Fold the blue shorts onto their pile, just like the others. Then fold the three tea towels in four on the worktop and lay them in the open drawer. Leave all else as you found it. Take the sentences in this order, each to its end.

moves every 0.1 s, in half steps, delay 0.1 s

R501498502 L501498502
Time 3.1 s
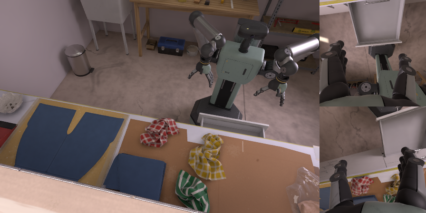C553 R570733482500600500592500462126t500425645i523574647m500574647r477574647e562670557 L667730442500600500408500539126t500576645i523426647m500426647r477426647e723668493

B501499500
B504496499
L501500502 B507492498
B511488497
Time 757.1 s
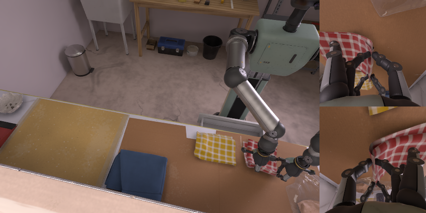C553 R633757348513599491536504593001t500491644i523586642m500509644r477578645e587658416 L659757338485599502464496407000t500507645i523416643m500489648r477422645e723660386

R502474522 L505474526
R504484513 L503486518
hold
L501498502
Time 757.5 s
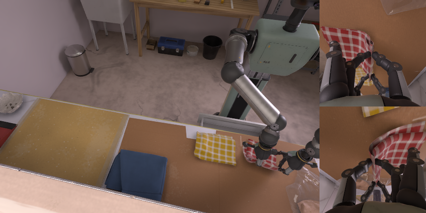C553 R634753352514599491535504594001t500491644i523586642m500509644r477578645e584655417 L660753343484599502465497406000t500507645i523416643m500489648r477422645e727658386

hold
R499498504
hold
hold
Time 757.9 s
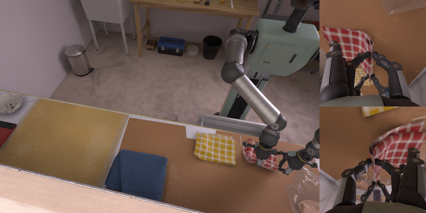C553 R634753352514599491535503594001t500491644i523586642m500509644r477578645e584655417 L660753342484599503465497406000t500507645i523416643m500489648r477422645e727658386

L501498502
hold
L499498502
hold
hold
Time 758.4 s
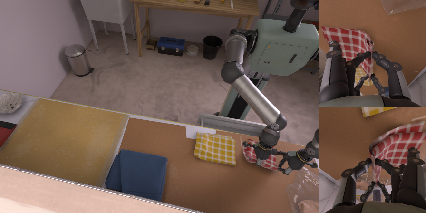C553 R634753352514599491535503594001t500491644i523586642m500509644r477578645e584655417 L659753342484599502465497406000t500507645i523416643m500489648r477422645e727658386

R502494506 L502494508
R503488510500498500500 L503486512
R503480516 L505480515498498501500
R502474520500498500500 L504474522498496501500
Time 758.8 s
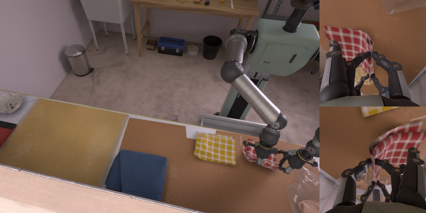C553 R634751353514599491534503594001t500491644i523586642m500509644r477578645e584654417 L660751343484599502465497406000t500507645i523416643m500489648r477422645e728657386

R503468524499496498500 L504468528501496502500
R504462528499496498500 L505464532
R505460530500496500500 L506460534500496500500
R505460530500496500500 L506460536500496500500
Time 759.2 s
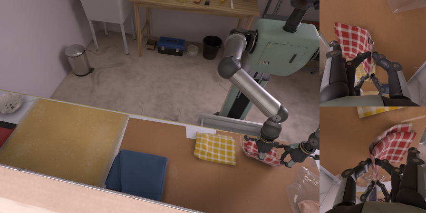C553 R635744358515599491532504595001t500491644i523586642m500509644r477578645e580650420 L661744349483599501468496405000t500507645i523416643m500489648r477422645e733654386

R505460532499496498500 L506460536502496501500e521476506
R503460532499496498500 L506460536502496501500
R503460532502496499500 L505460538501496502500
R506460534502496499500 L505462538501496502500
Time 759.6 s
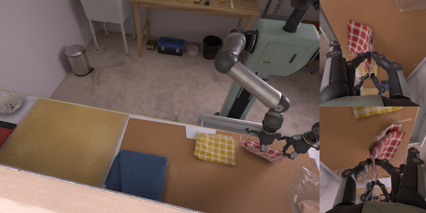C553 R636735364516598491529504596001t500491644i523586642m500509644r477578645e575645423 L662735357483598501471496404000t500507645i523416643m500489648r477422645e739648388

R506462534501496498500 L507462538502496501500
R504462534501496498500 L507462538504496501500
R504462534501494498500 L505462538504496501500e513474509
R504462534501494498500 L504462541502496501500e512464513
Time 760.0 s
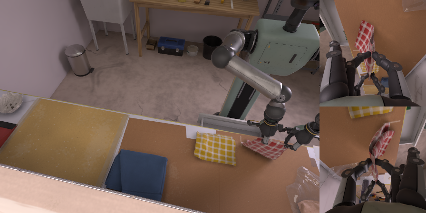C553 R637726372518598493525502597001t500491644i523586642m500509644r477578645e571640428 L664726365481598503475498403000t500507645i523416643m500489648r477422645e746643390

R504462534503496497500 L504462541502496501500e514470513
R504462534503496497500 L506462540502496501500e515480510
R504460534501496498500 L504460536503496503500e514480511
R503460532501496498500 L503460532504498501500e510474512
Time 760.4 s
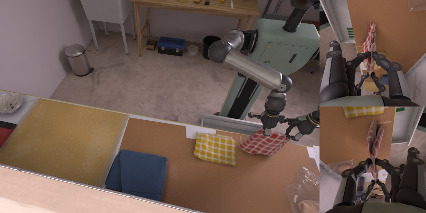C553 R638719379520598495523501597001t500491644i523586642m500509644r477578645e568637430 L664719373480598503477499403000t500507645i523416643m500489648r477422645e749638392

R503460530503498497500 L503460530504498501500e505468515
R502460527503500497500 L502460529504500501500e506472515
R501464525503500497500 L501464525504500501500e505482509
R501468518503500497500 L502468520504500501500
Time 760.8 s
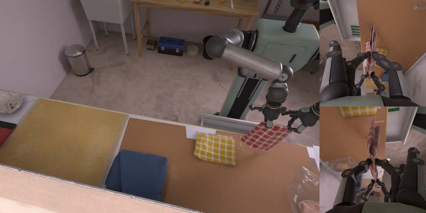C553 R638711385522598497522499598001t500491644i523586642m500509644r477578645e566634434 L665711379479598506478502402000t500507645i523416643m500489648r477422645e751632396

R502478514 L500476515
R501486510502500499500 L501484510
R500490506
hold
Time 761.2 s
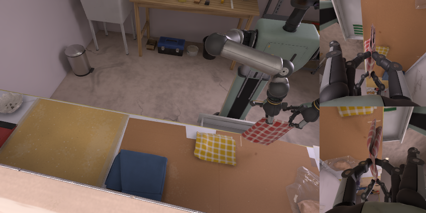C553 R638706387523597498522497598001t500491644i523586642m500509644r477578645e564631436 L665706381479597508479503402000t500507645i523416643m500489648r477422645e752630397

L501498502
hold
hold
hold
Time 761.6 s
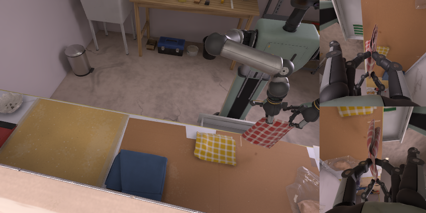C553 R638706387523597498522497598001t500491644i523586642m500509644r477578645e564631436 L665706381479597508479503402000t500507645i523416643m500489648r477422645e752630397

hold
hold
hold
hold
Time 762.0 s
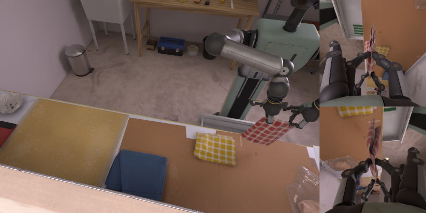C553 R638706387523597498521497598001t500491644i523586642m500509644r477578645e564631436 L665706381479597508478503402000t500507645i523416643m500489648r477422645e752630397

hold
hold
hold
hold
